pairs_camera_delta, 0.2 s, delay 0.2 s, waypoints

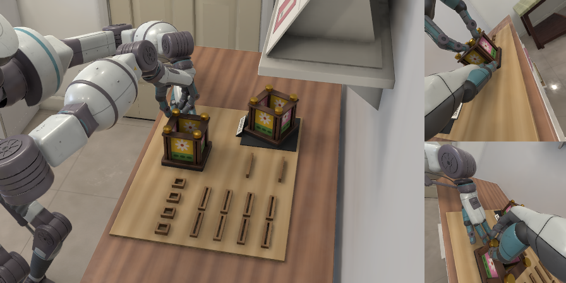R -105 -95 1681, 0 77 64, 86 -33 40, 28, tips 21 34 153, 34 82 155, 9 82 154. L -73 -62 1865, 18 80 57, -16 -55 82, 35, tips 73 -128 92, 38 -177 119, 6 -189 126. Base. Camera 1114, 0 -78 -62

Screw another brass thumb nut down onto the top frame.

R: position x=+0 y=-1 z=+2 rotation rx=+0.6 ry=+0.0 rz=+0.0 grip=+1 thumb thumb_x=+0 thumb_y=+0 thumb_z=+0 index index_x=+0 index_y=+2 index_z=+0 middle middle_x=+0 middle_y=+1 middle_z=+0 | L: position x=+0 y=+6 z=+5 rotation rx=+4.3 ry=-0.4 rz=+0.1 grip=-4 thumb thumb_x=+0 thumb_y=+0 thumb_z=+0 index index_x=+5 index_y=+1 index_z=+1 middle middle_x=+0 middle_y=+6 middle_z=+7 | base forward=+0 left=+0 turn_left=+0.1
